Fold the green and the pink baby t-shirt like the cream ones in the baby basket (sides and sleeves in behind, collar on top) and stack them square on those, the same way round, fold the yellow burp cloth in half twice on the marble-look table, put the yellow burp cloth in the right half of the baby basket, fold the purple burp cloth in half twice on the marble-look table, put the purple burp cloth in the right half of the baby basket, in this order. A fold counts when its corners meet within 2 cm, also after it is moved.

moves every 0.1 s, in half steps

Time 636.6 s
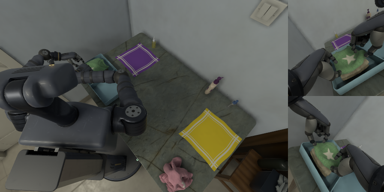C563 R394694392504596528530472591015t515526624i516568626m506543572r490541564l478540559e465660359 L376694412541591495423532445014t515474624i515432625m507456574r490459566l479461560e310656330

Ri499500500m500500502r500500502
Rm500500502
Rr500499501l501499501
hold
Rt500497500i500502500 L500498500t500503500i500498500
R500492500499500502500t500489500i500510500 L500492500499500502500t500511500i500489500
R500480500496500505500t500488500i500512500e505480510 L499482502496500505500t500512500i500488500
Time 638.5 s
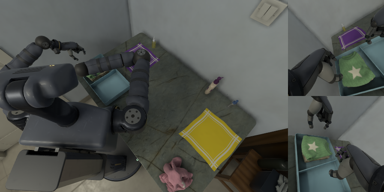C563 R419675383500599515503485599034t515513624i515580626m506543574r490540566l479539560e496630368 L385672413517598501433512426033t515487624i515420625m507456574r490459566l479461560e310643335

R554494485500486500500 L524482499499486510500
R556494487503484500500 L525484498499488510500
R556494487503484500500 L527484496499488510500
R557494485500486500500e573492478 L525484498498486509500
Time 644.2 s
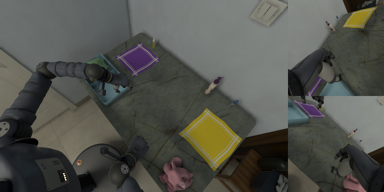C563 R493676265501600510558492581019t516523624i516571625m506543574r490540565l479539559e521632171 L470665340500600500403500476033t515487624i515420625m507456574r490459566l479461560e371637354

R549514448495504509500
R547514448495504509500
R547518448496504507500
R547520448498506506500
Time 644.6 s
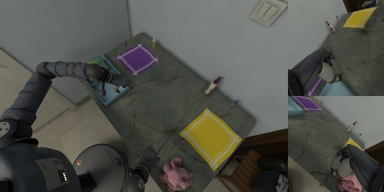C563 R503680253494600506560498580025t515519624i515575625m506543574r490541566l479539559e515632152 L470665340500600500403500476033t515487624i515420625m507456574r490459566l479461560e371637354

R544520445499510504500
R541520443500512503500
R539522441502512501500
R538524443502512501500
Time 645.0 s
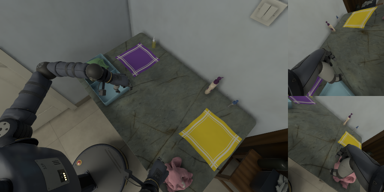C563 R513685240492599507567500575026t515519624i515575625m506543574r490541566l479539559e507632137 L470665340500600500403500476033t515487624i515420625m507456574r490459566l479461560e371637354

R536524442503512503500
R533524442503512503500
R529524446502510501500
R524522453502508501500
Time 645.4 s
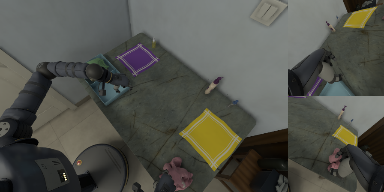C563 R520690228491599510573499569026t515519624i515575625m506543574r490541566l479539559e497631126 L470665340500600500403500476033t515487624i515420625m507456574r490459566l479461560e371637354

R518516463502506501500
R513510475500506500500
R506506487
hold
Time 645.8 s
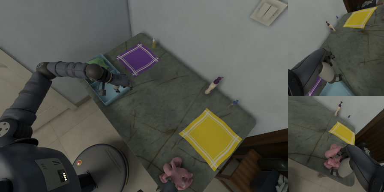C563 R523693222491599511575499566026t515519624i515575625m506543574r490541566l479539559e492630123 L470665340500600500403500476033t515487624i515420625m507456574r490459566l479461560e371637354

hold
hold
hold
R495498509498500499500t500495500i500505500
R489500519495500496500
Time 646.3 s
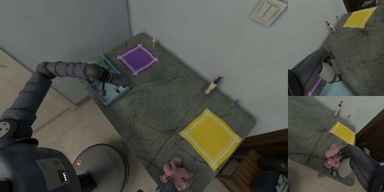C563 R523693223492599510575499566027t515518624i515576625m506543574r490541566l479539559e493630123 L470665340500600500403500476033t515487624i515420625m507456574r490459566l479461560e371637354

R484502528491500495500
R482504537488500493500t500499500i500501500
R482504543488500490500
R484506544486500488500
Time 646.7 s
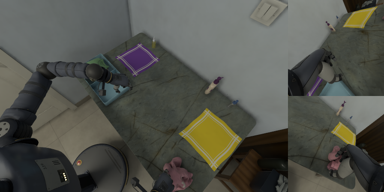C563 R519693230497600503575500566032t515514624i515579625m506543574r490541566l479539559e502633132 L470665340500600500403500476033t515487624i515420625m507456574r490459566l479461560e371637354

R489508541486500488500e551512564
R499512536486500488500e545504561
R511514530488500490500e535508555
R518518528491498492500e525512548
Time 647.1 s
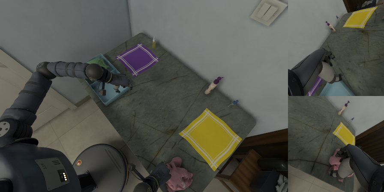C563 R519696238506600492576500566032t515514624i515579625m506543574r490541566l479539559e512635146 L470665340500600500403500476033t515487624i515420625m507456574r490459566l479461560e371637354

R524524528492498494500e522510542
R528528529492500494500
R526532528492500494500
R522534521494500492500
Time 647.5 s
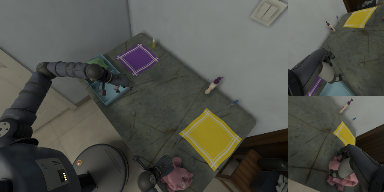C563 R525702244511599486575501566032t515514624i515579625m506543574r490541566l479539559e516638155 L470665340500600500403500476033t515487624i515420625m507456574r490459566l479461560e371637354

R515532507
R510532495497500497500
R512530486
R514526483
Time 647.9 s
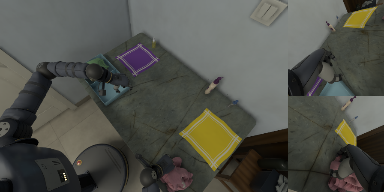C563 R528709244513598484575501566032t515514624i515579625m506543574r490541566l479539559e517641157 L470665340500600500403500476033t515487624i515420625m507456574r490459566l479461560e371637354

R513520485
R509514489
R505508494
hold
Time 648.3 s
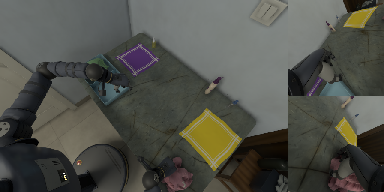C563 R531713241513598484575501566032t515514624i515579625m506543574r490541566l479539559e516641155 L470665340500600500403500476033t515487624i515420625m507456574r490459566l479461560e371637354

hold
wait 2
Rt500505500i500495500
hold
Rt500505500i500495500
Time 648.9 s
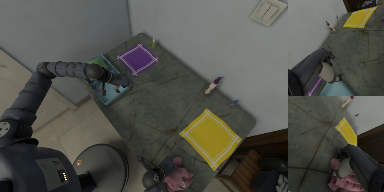C563 R530713241513598484575501566026t515518624i515575625m506543574r490541566l479539559e516641155 L470665340500600500403500476033t515487624i515420625m507456574r490459566l479461560e371637354

Rt500504500i500495500
Rt500503500
Rt500503500i500496500
Rt500503500i500495500
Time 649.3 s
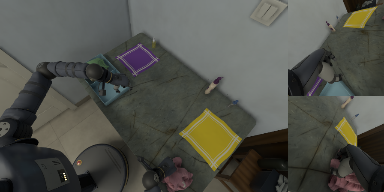C563 R530713241513598484575501566020t515522624i515571625m506543574r490541566l479539559e516641155 L470665340500600500403500476033t515487624i515420625m507456574r490459566l479461560e371637354

Rt500504500
Ri500495500
Rt500504500i500495500
Rt500504500i500495500
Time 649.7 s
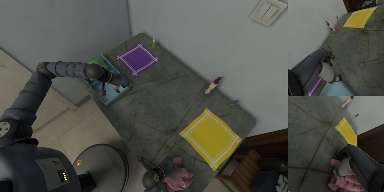C563 R530713241513598484575501566013t516526624i515565626m506543574r490541566l479539559e516641155 L470665340500600500403500476033t515487624i515420625m507456574r490459566l479461560e371637354

Rt499504500i500495500
Rt499504500i500495500
Rt499504500i500495500
Rt500504500i501495500
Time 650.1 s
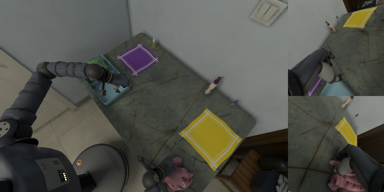C563 R530713241513598484575501566005t515531624i516559626m506543574r490541566l479539559e516641155 L470665340500600500403500476033t515487624i515420625m507456574r490459566l479461560e371637354

Rt500504500i501494500
Rt500504500i500494500
Rt500504500i500494500
Rt500505500i501494499
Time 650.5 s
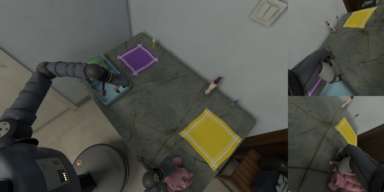C563 R530713241513598484575501566000t515535625i516553626m506543574r490541566l479539559e516641155 L470665340500600500403500476033t515487624i515420625m507456574r490459566l479461560e371637354

Rt500505500i501493498
Rt500506500
Rt500504499i500498499
Rt502519493i504482493m500500499r500500499l500500499
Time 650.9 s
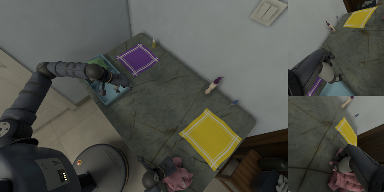C563 R530713241513598484575501566000t515536625i517552626m506543574r490541566l479539559e516641155 L470665340500600500403500476033t515487624i515420625m507456574r490459566l479461560e371637354

Rt504534484i507467482m500500497r500500497l500500497
Rt506545474i510458471l501500497
Rm500500497r500500497
Rm500500497r500500497l501501498
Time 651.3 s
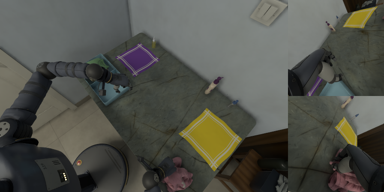C563 R530713241513598484575501566000t515537625i517551626m506543570r490540562l479539556e516641155 L470665340500600500403500476033t515487624i515420625m507456574r490459566l479461560e371637354

Rm500500497l500500498
Rm500500497r500500497l500500498
Rm500500497l500500498
Rm500500497r499501497l500501498
Rm500500497l500501498
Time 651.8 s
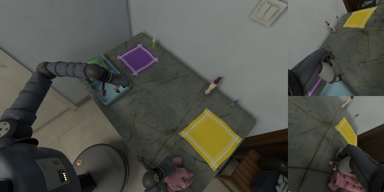C563 R530713241513598484575501566000t515537625i517551626m506544566r490541559l479540553e516641155 L470665340500600500403500476033t515487624i515420625m507456574r490459566l479461560e371637354

R500494500l500501498
R499486502m500501498r500501498
R497474503l500501499
R497462503500498500500m500501499r500501499
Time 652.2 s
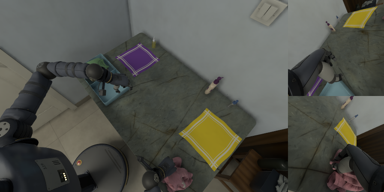C563 R530710241513598484575501566000t515537625i517552626m506544563r490542556l478541551e516640155 L470665340500600500403500476033t515487624i515420625m507456574r490459566l479461560e371637354

R497452503500496500500r500501499
R495444506500496500500
R494440508500496500500
R494442508500496500500e501478498
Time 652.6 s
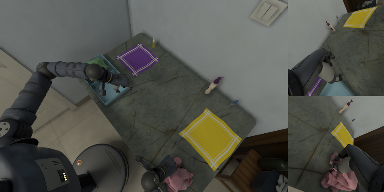C563 R529698243514598485573500568000t515537625i517552626m506545563r490543556l478542551e516637154 L470665340500600500403500476033t515487624i515420625m507456574r490459566l479461560e371637354

R494442508501494498500e500478500
R492442509504492498500e498480496
R491442511504490498500e499478492
R491440511504488498500e498480493
